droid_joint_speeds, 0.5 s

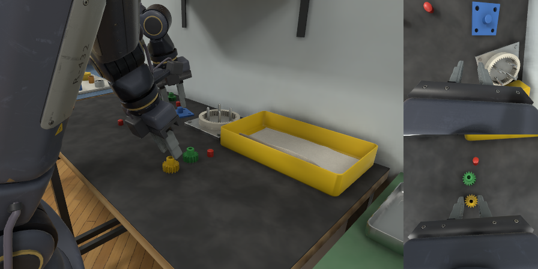R joints 0 17 38 126 -61 48 -102, 391 -87 869, 42 0 -91, -1 -100 0, 30. L joints 1 41 36 84 -52 69 -65, 548 79 888, 22 1 -97, 89 -40 20, 32. Torso joints 387. Base. Camera 60 -515 1144, 64 65 -41, 71 -71 -1

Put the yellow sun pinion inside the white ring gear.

[-0.01, 0.02, -0.02, 0.02, -0.05, -0.02, 0.04, 0.73, 0.41, -0.24, 0.13, 0.28, -0.11, -0.22, -0.71, 0.71, -0.001, 0.000, 0.000, 0.000]
